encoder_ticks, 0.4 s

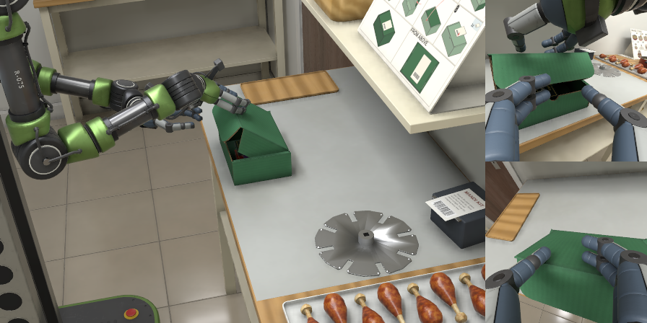R joints -19 -6 109 55 -58 60, 547 27 171, 76 32 -57, 32 -94 -11, 40, tips 0 -29 145, 12 28 146, -12 28 147. L joints -14 -28 103 98 -53 -14, 424 17 140, 89 -44 -7, -44 -90 0, 40, tips 0 29 145, 12 -28 147, -12 -28 147. Torso joints 747. Base. Camera 335 -1548 996, 11 84 -54, 98 -18 -7
1834,1975,3287,2669,1393,2736,40,0,-29,145,12,28,146,-12,28,147,1892,1733,3217,3158,1443,1892,40,0,29,145,12,-28,147,-12,-28,147,747,0,0,2048

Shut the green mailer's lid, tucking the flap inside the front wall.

1832,1979,3287,2650,1365,2788,40,0,-29,146,12,28,146,-12,29,146,1872,1764,3206,3140,1400,1905,40,0,29,145,12,-29,147,-12,-28,147,747,0,0,2048
